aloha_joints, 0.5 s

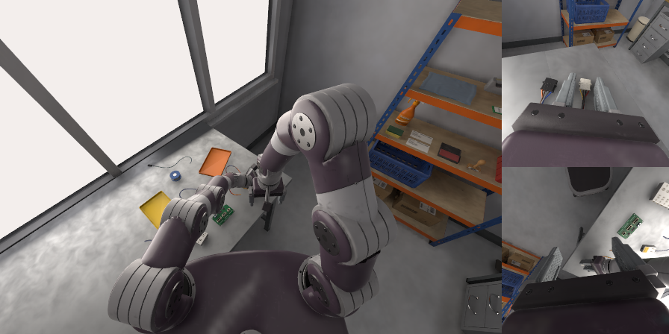R joints -21 21 9 128 0 21 21, 341 -82 1071, 0 0 -100, 0 100 0, 94. L joints -16 97 25 19 -88 -47 -132, 569 -131 838, 23 -83 -50, -96 -27 1, 36. Torso joints 845. Base. Camera 17 -5 1713, 60 -4 -80, -7 -100 0
[-0.286, 1.688, 0.432, 0.326, -1.533, -0.825, -2.297, 0.38, -0.367, 0.374, 0.162, 2.237, -0.001, 0.368, 0.368, 1.00, 0.845, 0.000, 0.000, 0.000]

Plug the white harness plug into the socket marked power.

[-0.284, 1.658, 0.456, 0.337, -1.531, -0.827, -2.303, 0.00, -0.367, 0.374, 0.162, 2.237, -0.001, 0.368, 0.368, 1.00, 0.845, 0.000, 0.000, 0.000]
